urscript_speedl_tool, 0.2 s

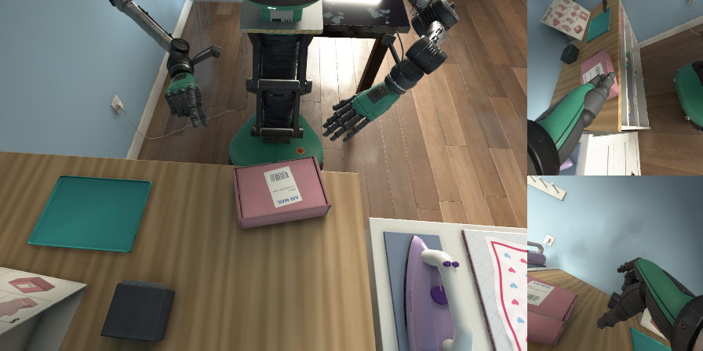R -169 531 437, 28 63 -72, 3 -76 -65, 72, tips 15 -12 123, 15 106 124, 6 43 74, -10 40 66, -21 39 59. L 254 597 490, 9 99 6, 93 -10 35, 30, tips 55 -104 74, 27 -143 97, 5 -154 102, -18 -145 98, -40 -122 85. Base. Camera 1551, -2 88 47, 100 2 0

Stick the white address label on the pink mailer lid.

speedl(in_tool([0.000, 0.000, 0.000, 0.00, 0.00, 0.00]), a=5) # right
rq_move(66) # right
set_thumb([0.000, 0.000, 0.000]) # right
set_index([0.000, 0.000, 0.000]) # right
set_middle([0.000, 0.000, 0.000]) # right
set_ring([0.000, 0.000, 0.000]) # right
set_little([0.000, 0.000, 0.000]) # right
speedl(in_tool([0.000, 0.000, 0.000, 0.00, 0.00, 0.00]), a=5) # left
rq_move(176) # left
set_thumb([0.000, 0.000, 0.000]) # left
set_index([0.000, 0.000, 0.000]) # left
set_middle([0.000, 0.000, 0.000]) # left
set_ring([0.000, 0.000, 0.000]) # left
set_little([0.000, 0.000, 0.000]) # left
set_base([0.000, 0.000, 0.00])
